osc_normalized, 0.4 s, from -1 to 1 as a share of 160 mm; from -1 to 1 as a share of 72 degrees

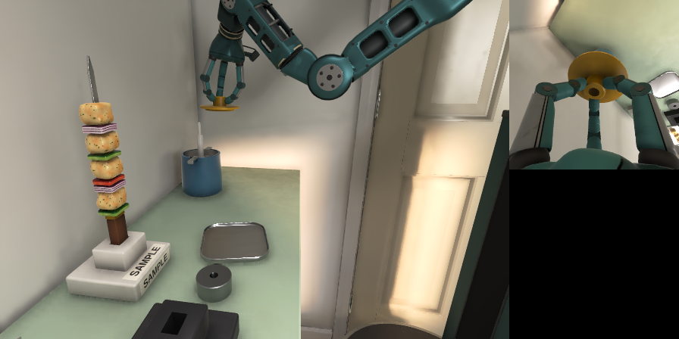R 620 -90 259, 22 -4 -97, -35 93 -11, 29, tips 0 -22 152, 20 12 151, -20 11 151. Camera 381 635 294, 18 -93 -30, -98 -19 0

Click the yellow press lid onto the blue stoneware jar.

[0.237, 0.207, -0.062, 0.003, 0.008, 0.045, 0.81, 0.000, 0.000, 0.000, 0.000, 0.000, 0.000, 0.000, 0.000, 0.000]
